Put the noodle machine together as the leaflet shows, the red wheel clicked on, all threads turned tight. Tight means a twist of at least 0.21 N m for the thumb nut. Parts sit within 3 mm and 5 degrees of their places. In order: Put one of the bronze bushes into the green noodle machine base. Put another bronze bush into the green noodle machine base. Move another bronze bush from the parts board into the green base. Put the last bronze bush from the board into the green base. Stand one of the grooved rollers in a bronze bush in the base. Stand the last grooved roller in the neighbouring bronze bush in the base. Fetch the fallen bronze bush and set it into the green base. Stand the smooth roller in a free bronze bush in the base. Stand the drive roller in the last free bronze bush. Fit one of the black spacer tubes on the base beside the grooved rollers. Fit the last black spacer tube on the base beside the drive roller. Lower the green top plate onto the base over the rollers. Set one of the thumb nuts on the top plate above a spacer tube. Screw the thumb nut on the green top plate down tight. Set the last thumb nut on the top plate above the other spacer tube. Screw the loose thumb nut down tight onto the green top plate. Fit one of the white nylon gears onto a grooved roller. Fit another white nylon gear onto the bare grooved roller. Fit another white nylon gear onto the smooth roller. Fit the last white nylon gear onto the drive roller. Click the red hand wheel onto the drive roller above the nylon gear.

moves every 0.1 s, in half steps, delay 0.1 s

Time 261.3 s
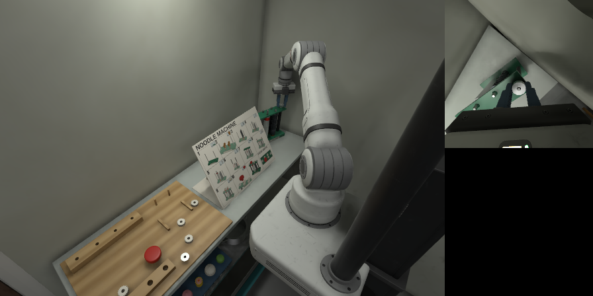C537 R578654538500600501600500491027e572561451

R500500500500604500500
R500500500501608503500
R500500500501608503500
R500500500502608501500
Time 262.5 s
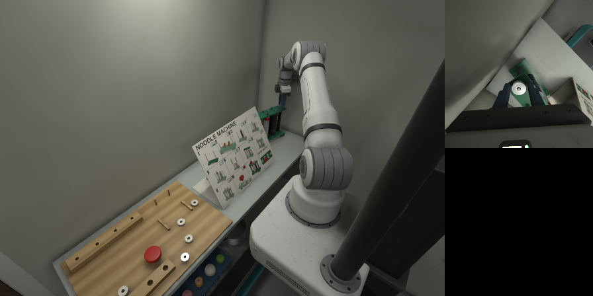C537 R578655538500600501503501400037e572561451

R500500500500412500500
R500500500500392500500
R500500500500392500500
R500500500500392500500
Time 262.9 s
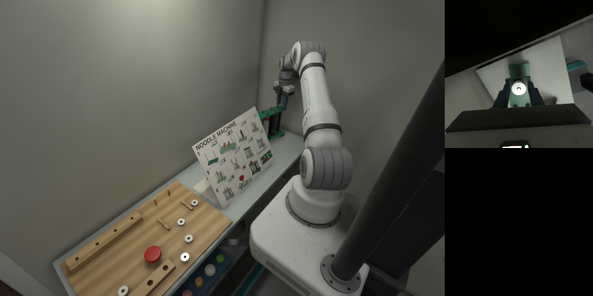C537 R578655538499600501567501426037e572561451

R500498500499392497500
R500498500499392497500
R500500500500400500463
R500500500500436500500
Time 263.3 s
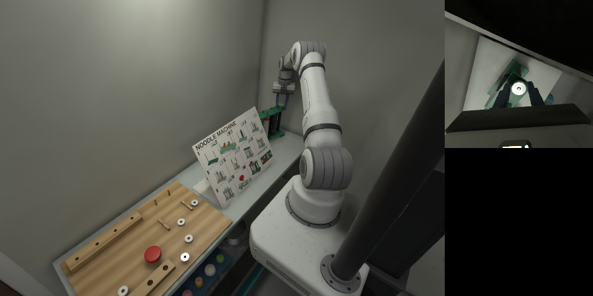C537 R578655538500600501600500499036e572561451

R500500500500474500500
hold
hold
hold
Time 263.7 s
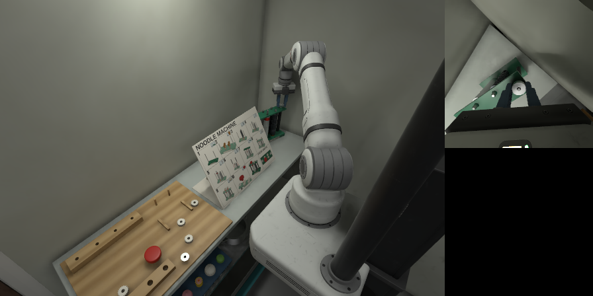C537 R578655539500600501600500504027e572562451

R500500500500508500500
R500500500500544500500
R500500500500584500500
R500500500500604500500
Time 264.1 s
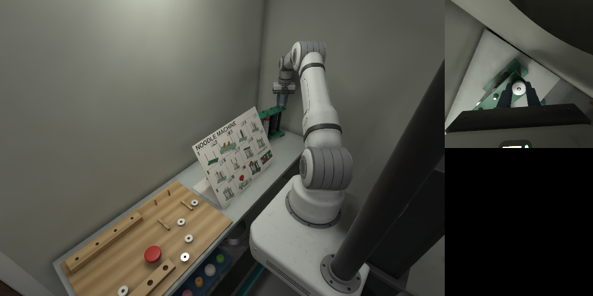C537 R578655539500600501593500465027e572562451

R500500500500608500500
R500500500501608503500
R500500500502608501500
R500500500502608501500
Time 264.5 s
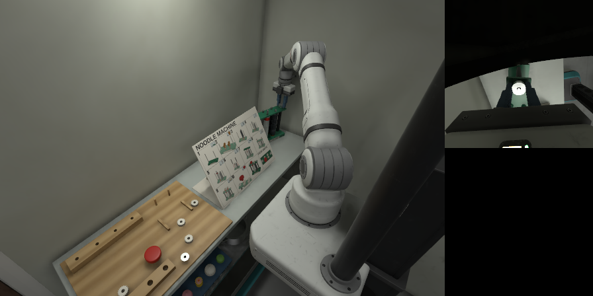C537 R578655538500600500541500409027e572562451

R500500500502602501510
R500500500502564501500
R500500500502524501500
hold
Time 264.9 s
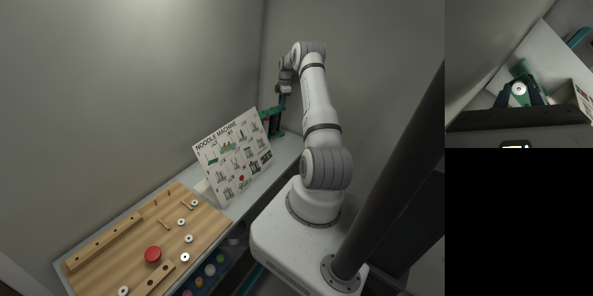C537 R578655538500600501504501400037e572562451

R500498500500494500500
R500500500500456500500
R500500500500416500500
R500500500500396500500
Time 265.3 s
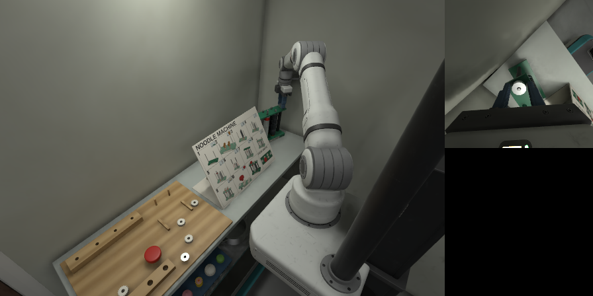C537 R578655538500600501533501406037e572561451

R500498500500392500500
R500500500500392500500
R500500500500392500500
R500500500501392498500
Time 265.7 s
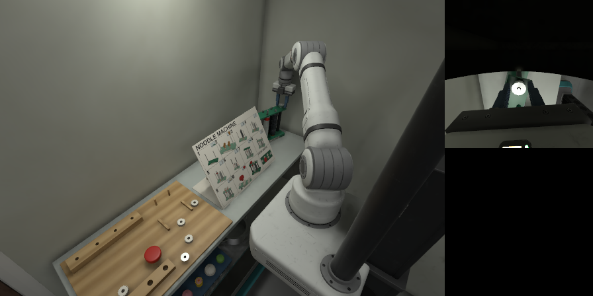C537 R578655539499600501594501466037e572562451

R500500500501400498463
R500500500498436499500
R500500500498476499500
R502500501500496500500
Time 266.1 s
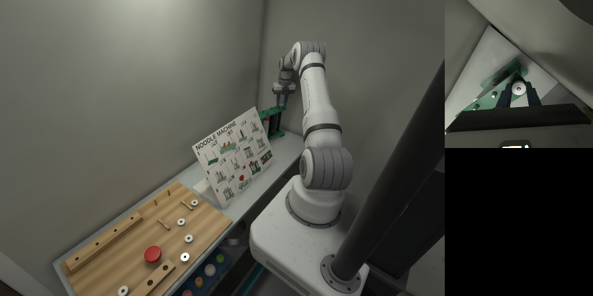C537 R578655538500600500600500504028e572562451

R502500501500506500500
R502500501500544500500
R502500501500584500500
R502500501500606500500
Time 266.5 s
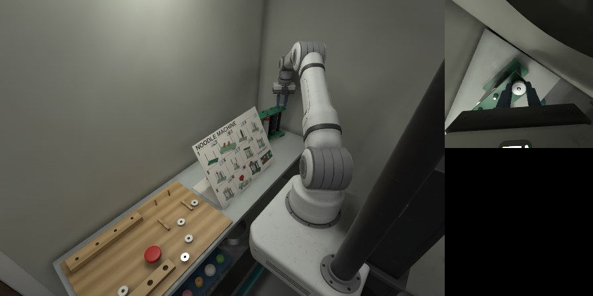C537 R578655538499600500597501474028e572562451

R502500501500610500500
R502500501500610500500
R502500501500610500500
R502500501502610501500
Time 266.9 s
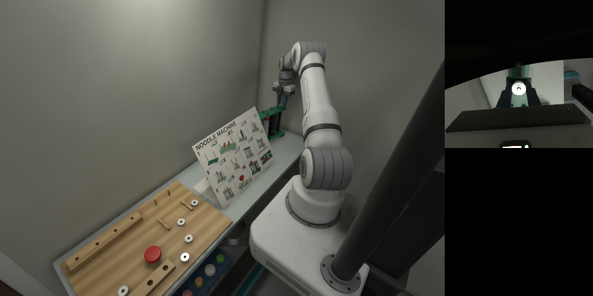C537 R578655538500600500550500413028e572562451

R502500501502602501510
R502500501500566500509
hold
hold
